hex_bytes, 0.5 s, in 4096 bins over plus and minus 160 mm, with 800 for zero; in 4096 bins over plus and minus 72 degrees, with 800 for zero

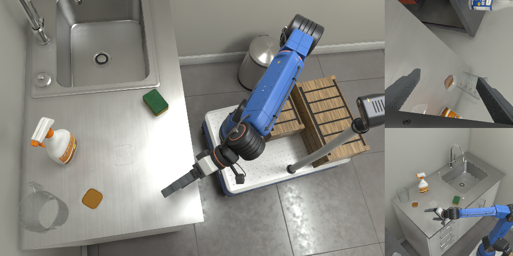R 36 973 155, -71 58 -40, -46 -81 -35, 110. Camera 2037, 9 93 35, 100 -9 0

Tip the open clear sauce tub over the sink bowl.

4F793ACB587E92AB98240
